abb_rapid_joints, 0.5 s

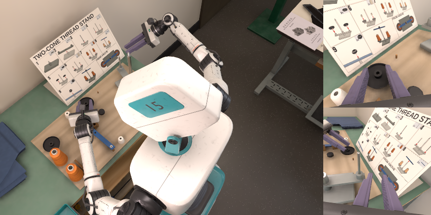R joints 32 52 -8 61 -79 74 -71, 592 -427 147, 56 63 -54, 75 -66 1, 24. L joints 34 3 -45 72 -148 37 -7, 625 -99 41, 60 -60 -53, -71 -71 0, 44. Torso joints 394. Base. Camera -78 318 1334, 25 -41 -88, -84 -54 1
T_ROB_R: MoveAbsJ [31.8,52.1,-8.3,61.3,-78.9,74.4,-71.1], vmax, fine, tool0;
T_ROB_R: g_MoveTo 23.7;
T_ROB_L: MoveAbsJ [34.3,3.4,-44.8,71.7,-148.3,37.0,-7.3], vmax, fine, tool0;
T_ROB_L: g_MoveTo 43.7;
Set_torso [393.8];
Set_base [0.0,0.0,0.0];

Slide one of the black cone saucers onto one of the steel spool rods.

T_ROB_R: MoveAbsJ [31.8,52.1,-8.3,61.2,-78.8,74.4,-71.1], vmax, fine, tool0;
T_ROB_L: MoveAbsJ [35.1,2.1,-45.4,67.5,-147.2,34.4,-8.7], vmax, fine, tool0;
Set_base [0.1,0.1,0.0];
